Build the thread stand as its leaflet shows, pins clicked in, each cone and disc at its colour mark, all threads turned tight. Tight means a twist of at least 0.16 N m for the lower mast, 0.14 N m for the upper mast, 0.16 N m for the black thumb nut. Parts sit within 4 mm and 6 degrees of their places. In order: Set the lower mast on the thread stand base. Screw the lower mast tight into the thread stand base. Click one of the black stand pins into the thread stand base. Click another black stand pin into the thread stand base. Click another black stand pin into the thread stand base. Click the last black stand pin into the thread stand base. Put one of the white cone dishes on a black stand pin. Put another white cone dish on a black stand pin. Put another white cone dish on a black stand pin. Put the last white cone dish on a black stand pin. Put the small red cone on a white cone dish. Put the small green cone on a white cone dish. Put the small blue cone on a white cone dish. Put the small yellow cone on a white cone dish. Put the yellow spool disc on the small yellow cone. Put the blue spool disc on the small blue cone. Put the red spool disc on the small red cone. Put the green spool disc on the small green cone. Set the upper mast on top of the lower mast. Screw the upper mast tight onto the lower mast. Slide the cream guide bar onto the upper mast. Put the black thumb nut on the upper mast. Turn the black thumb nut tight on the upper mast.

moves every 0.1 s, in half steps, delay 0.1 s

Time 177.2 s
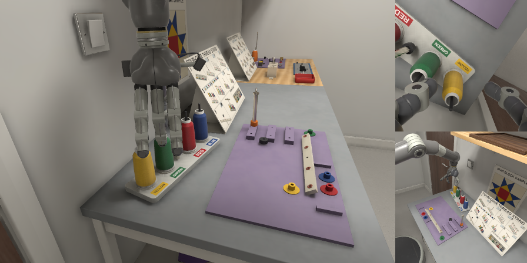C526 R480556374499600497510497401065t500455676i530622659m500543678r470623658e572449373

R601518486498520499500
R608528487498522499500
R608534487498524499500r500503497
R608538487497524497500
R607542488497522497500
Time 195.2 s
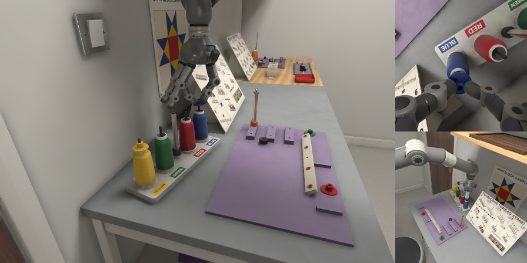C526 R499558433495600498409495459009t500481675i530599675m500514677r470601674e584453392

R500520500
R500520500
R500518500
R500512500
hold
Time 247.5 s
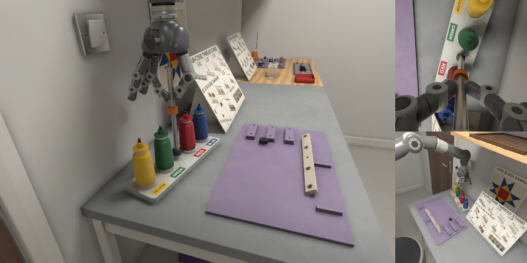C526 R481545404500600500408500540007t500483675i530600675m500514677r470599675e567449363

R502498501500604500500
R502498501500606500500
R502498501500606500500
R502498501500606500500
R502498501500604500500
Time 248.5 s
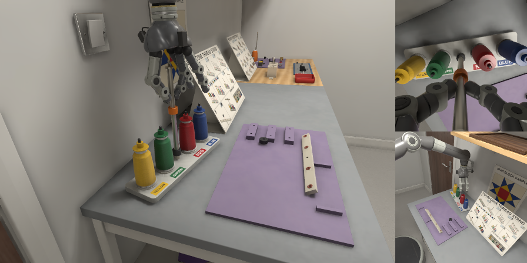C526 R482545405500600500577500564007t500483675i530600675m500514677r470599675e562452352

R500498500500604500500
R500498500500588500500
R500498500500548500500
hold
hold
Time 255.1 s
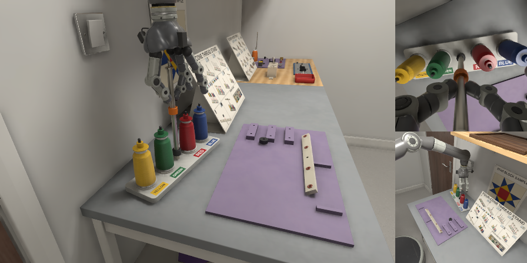C526 R481546405500600500576500565007t500484675i530595676m500514677r470594677e562452353

R502498501500606500500
R502498501500588500500
R502498501500546500500
hold
R500498500500502500500
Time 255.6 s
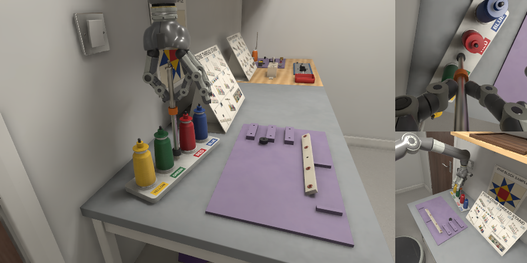C526 R481546405500600500599500489007t500484675i530595676m500514677r470594677e560454349

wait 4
R501496498
hold
R501496498
hold
hold
R501496498500500500500t500511496m500483493
R501496498502496501500t500502499m500497499
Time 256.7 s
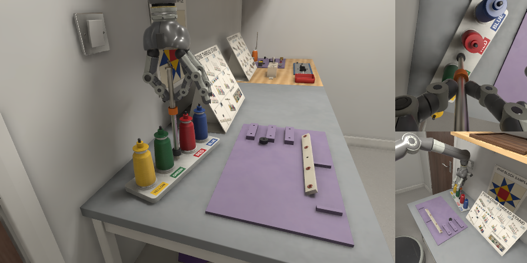C526 R481546405500600500599500489007t500484675i530595676m500514678r470594677e560454349

R502496496509480499500t500499500m500501500
R502496494517462501500t500498500m500502500
R502498494525444502500t500497500m500503500
R502500494530434506500t500494500i500506498m500506500r500506497e514448430
R504502495532428511500t500487500i500515492m500511500r500517491
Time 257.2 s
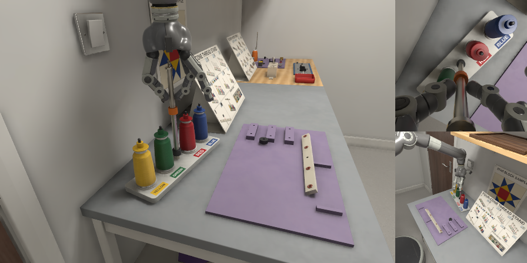C526 R481545404496599514597501523014t500480676i530595676m500517678r470594677e561449342

R508500497532428516500t500490500i500517491m500510500r500517491
R509500499527432518500i500516490r500516490
R509502499521440517500i500514490r500513491
R506504500518444519500i500512491r500510492
R506504500516446520500i500509493r500509492
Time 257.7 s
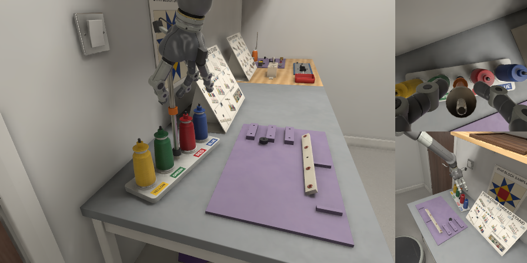C526 R482546404467591527565501576035t500470676i530617663m500528678r470617664e570430335

R506502502510458517500r500506495e548464583
R503504503505470513500i500502498
R502508501504474512500
R502508501502476512500
R505508504502478512500
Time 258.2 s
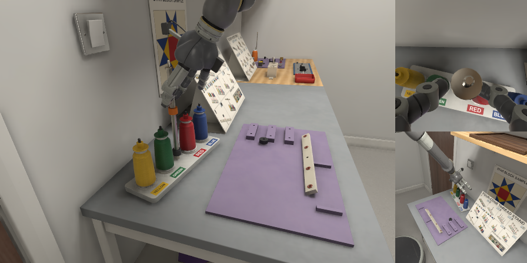C526 R483547404448583520535500594035t500470676i530624657m500528678r470625657e582422356

R503508503502476512500
R502508501502476512500
R501506503502476512500
R503508503500470511500
R502512505498458510500e560556610
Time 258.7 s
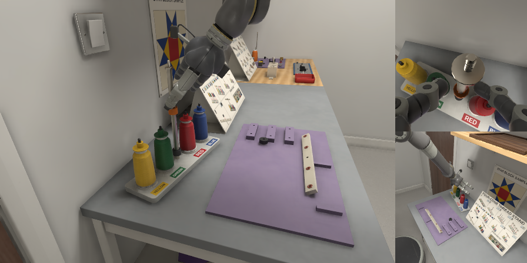C526 R483549404437577509513499599035t500470676i530624657m500528678r470625657e594425380

R501514509497450507500e554568603
R497514507496442509500e549580596
R499516513497440507500e530582573
R499518508497438503500e504584552
R500518506498442499500
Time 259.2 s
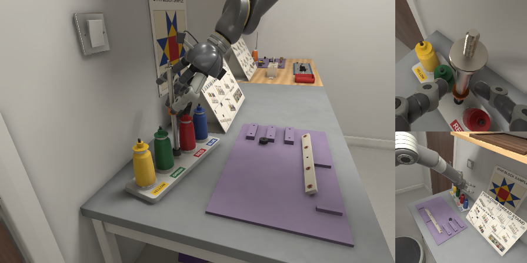C526 R483552405436573476464499593035t500469676i530625657m500528678r470625657e605441403

R500518506498448499500
R500512504497466501500
hold
R500500500498498499500
hold
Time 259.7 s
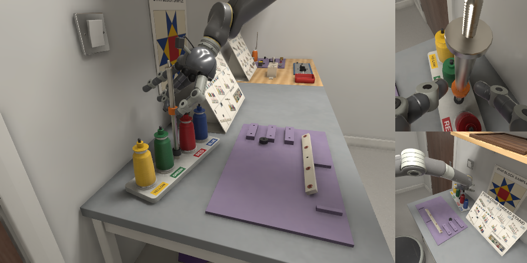C526 R483555406447573457437500577035t500469676i530625657m500528678r470625657e601456408

hold
hold
hold
Rt500505500m500495500
R500500500502502501500
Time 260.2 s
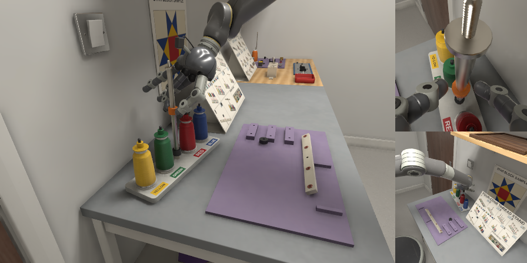C526 R483555406447573456437500577035t500470676i530625657m500528678r470625657e600456407

Rt500505500m500495500
R501498498500502500500t500505500m500495500
R501500498t500505500m500495500
Rt500505500m500495500
R500500500500502500500t500503499m500494498
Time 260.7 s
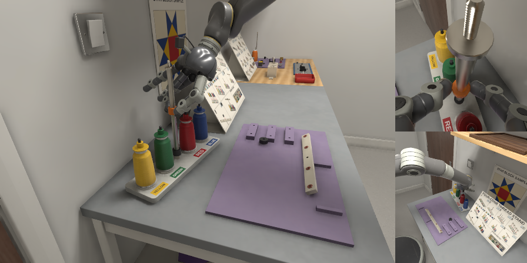C526 R483555406447573458438500578022t500476676i530625657m500522679r470625657e601456407

R500500500500504500500t500510496i500494505m500483493r500497503
R501500498500510500500t500517493i500493506m500472487r500493506
R501500498500516500500t500519492i500493506m500470486r500491508
R502500496500524500500t500519492i500492506m500470486r500492506
R502500496500532500500i500492506r500492506
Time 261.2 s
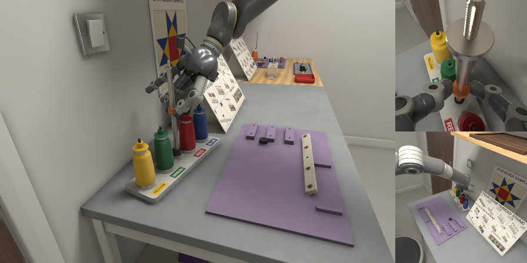C526 R483555405443573463445500584019t500478675i530618663m500520678r470618663e602453407

R502498496500536500500i500492506r500493505
R502498496500538500500t500518493i500492505r500497502
R502498496500538500500i500492505
R502498496500538500500i500492505
R502500496500538500500i500492505m500469485
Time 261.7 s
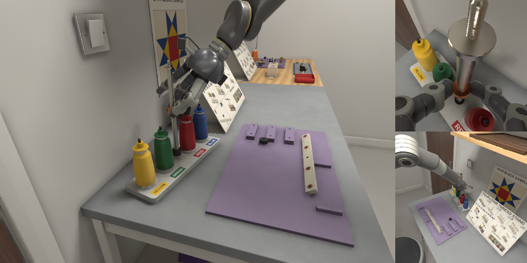C526 R483555405433573484476500597018t500479675i530606671m500521678r470605672e605444404

R501500498501538498500
R503500499499536497500
R505500498500534500500
R507500499500532500500
R507500499501526498500
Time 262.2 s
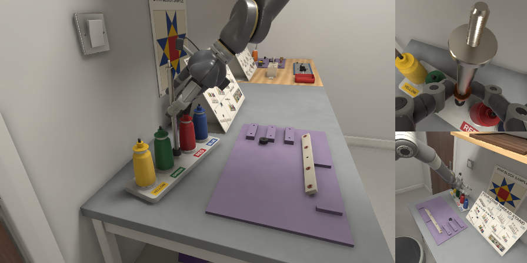C526 R482555404431573506508500600018t500479674i530599675m500521679r470605672e601436397

R506500500501516498500
R508500501
R510500502498504499500t500516494
hold
Rt500514495i500500499m500474489r500504497
